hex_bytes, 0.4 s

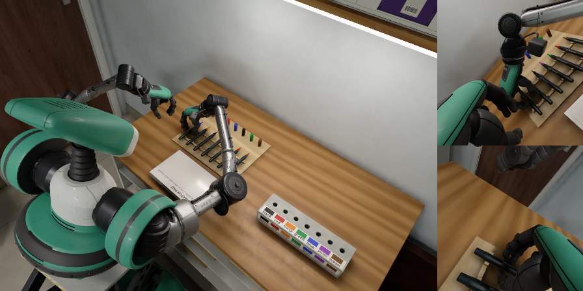R -103 941 914, -12 99 -10, -74 -3 68, 25, tips 15 27 124, 24 67 126, 6 67 125, -10 40 66, -21 39 59. L -187 803 863, 0 100 0, -83 0 -56, 25, tips 15 -27 124, 23 -66 125, 7 -67 125, -10 -40 66, -21 -39 59. Base. Camera 970, 1 75 66, 100 -2 0

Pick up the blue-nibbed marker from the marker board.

800800800800800800E4880185D80080177E8018007A2800800800800800800800800800800800800800BE9800800800800800800800800800800800800800800800800800800
